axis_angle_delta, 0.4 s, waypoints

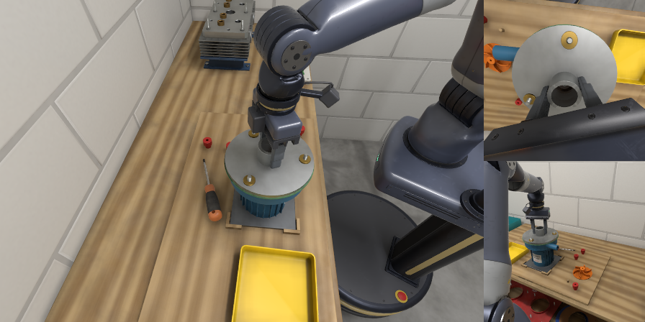R 393 382 207, 0 0 -100, -76 65 0, 49. Base. Camera 262 693 596, 33 -52 -78, -85 -53 0

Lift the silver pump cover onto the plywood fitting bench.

position: 0.0 0.0 3.3; gripper: 3.9
